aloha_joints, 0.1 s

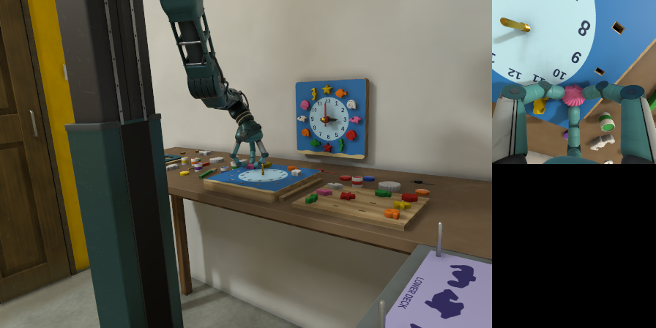R joints -98 24 59 -36 -102 -64, 85 401 37, 0 0 -100, -94 33 0, 30, tips 0 -25 137, 20 12 137, -19 11 137. Torso joints 795. Base. Camera 523 -734 325, -36 90 -22, 93 36 -6
[-1.717, 0.425, 1.028, -0.623, -1.777, -1.121, 0.21, 0.000, -0.025, 0.137, 0.020, 0.012, 0.137, -0.019, 0.011, 0.137, 0.795, 0.000, 0.000, 0.000]

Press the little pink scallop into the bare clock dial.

[-1.716, 0.425, 1.041, -0.624, -1.788, -1.128, 0.22, 0.000, -0.026, 0.137, 0.022, 0.012, 0.137, -0.021, 0.012, 0.137, 0.795, 0.000, 0.000, 0.000]
